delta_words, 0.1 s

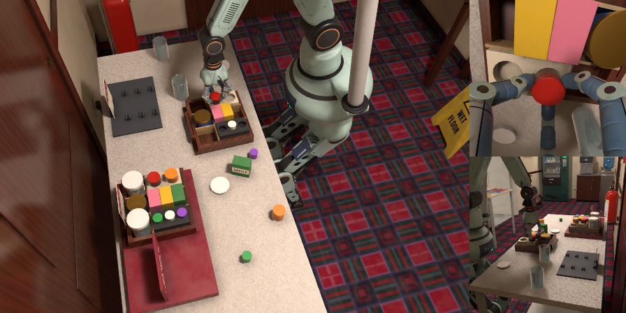R -75 1171 1039, 0 100 -1, -100 0 7, 35, tips 0 -26 146, 23 14 147, -21 13 146. Base. Camera 1260, 0 83 55, 100 0 0

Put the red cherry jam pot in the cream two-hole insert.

R down 1 open 6t500496500i504501500m496502500 B500500500
